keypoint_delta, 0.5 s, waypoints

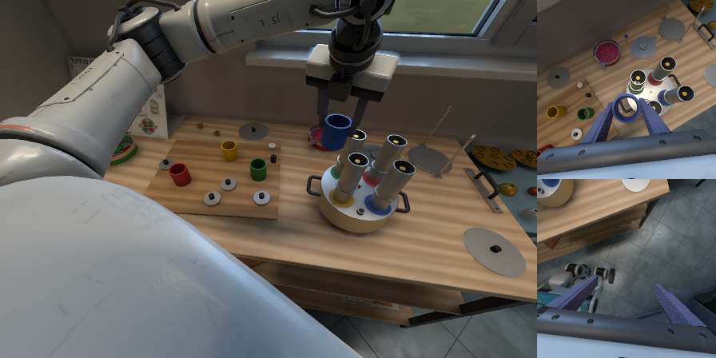R 400 253 -123, 0 100 0, 81 0 -59, 128. L 157 263 394, 19 93 32, 86 0 -51, 58. Base. Head 36 49. Camera 558, 0 75 66, 100 0 0

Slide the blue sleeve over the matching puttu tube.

R500500500500500500500500500 L636490435492499504510499496 B500500500 E500500
